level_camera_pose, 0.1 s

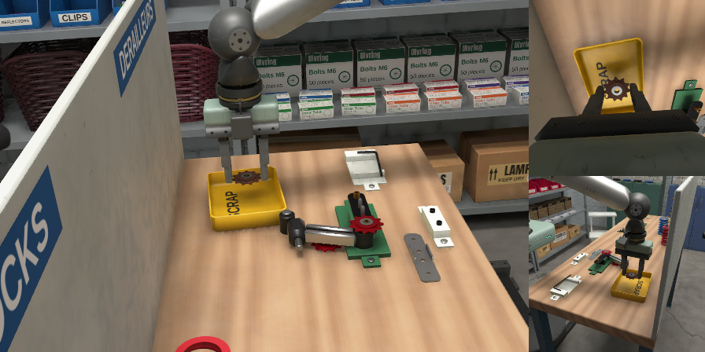R -58 472 936, 0 100 0, 100 0 4, 45. Camera 529, -3 46 89, 100 6 0
R486618484500600500600500504045

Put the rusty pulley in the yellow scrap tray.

R485619484500600500600500504039
